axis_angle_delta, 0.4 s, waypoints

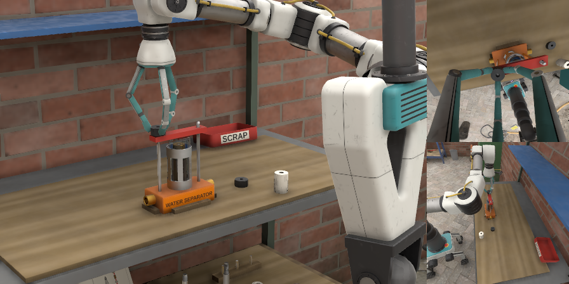R 602 -50 208, 0 0 -100, -84 -55 0, 28, tips 0 -20 198, 17 10 198, -18 11 199. Base. Camera -491 1066 637, 61 -74 -29, -77 -64 -1

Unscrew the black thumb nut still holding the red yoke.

position: 0.0 0.0 0.0; rotation: 0.03 -0.01 1.00 17.1; gripper: 3.0; thumb: 0.0 -0.1 0.0; index: 0.1 0.0 0.0; middle: -0.2 0.1 0.0
base: 0.1 0.0 0.0
